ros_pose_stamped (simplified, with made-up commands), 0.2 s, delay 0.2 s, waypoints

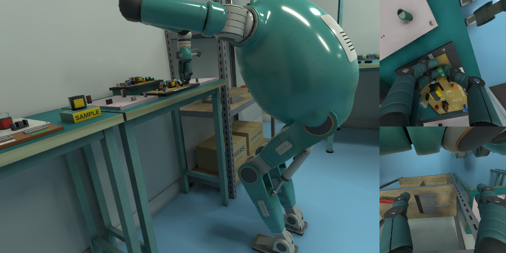R 220 -283 1035, 1 -1 -100, 0 100 -1, 126, tips 0 -75 146, 12 74 147, -12 74 147. L 386 150 835, 7 2 -100, -89 46 -5, 6, tips 0 9 144, 12 -16 146, -12 -11 147. Base. Camera -321 1001 949, 62 -73 -29, -78 -61 -12
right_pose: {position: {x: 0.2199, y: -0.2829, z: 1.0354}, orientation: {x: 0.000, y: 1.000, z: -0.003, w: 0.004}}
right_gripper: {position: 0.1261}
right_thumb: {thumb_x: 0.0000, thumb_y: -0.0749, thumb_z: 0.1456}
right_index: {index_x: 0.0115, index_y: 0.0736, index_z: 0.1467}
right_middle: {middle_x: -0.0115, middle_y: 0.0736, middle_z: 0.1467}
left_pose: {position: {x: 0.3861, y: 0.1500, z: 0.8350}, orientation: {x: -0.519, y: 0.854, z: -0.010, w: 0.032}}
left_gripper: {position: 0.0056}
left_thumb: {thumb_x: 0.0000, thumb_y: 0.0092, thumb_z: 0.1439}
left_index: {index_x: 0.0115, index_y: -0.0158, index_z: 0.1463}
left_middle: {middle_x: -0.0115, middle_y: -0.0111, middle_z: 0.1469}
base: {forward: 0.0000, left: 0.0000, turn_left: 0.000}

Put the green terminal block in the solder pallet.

right_pose: {position: {x: 0.2199, y: -0.2823, z: 1.0361}, orientation: {x: 0.000, y: 1.000, z: 0.000, w: 0.000}}
left_pose: {position: {x: 0.3857, y: 0.1502, z: 0.8371}, orientation: {x: -0.519, y: 0.854, z: -0.010, w: 0.031}}
left_gripper: {position: 0.0063}
left_thumb: {thumb_x: 0.0000, thumb_y: 0.0102, thumb_z: 0.1444}
left_index: {index_x: 0.0115, index_y: -0.0168, index_z: 0.1463}
left_middle: {middle_x: -0.0115, middle_y: -0.0111, middle_z: 0.1470}
base: {forward: -0.0002, left: 0.0002, turn_left: 0.000}
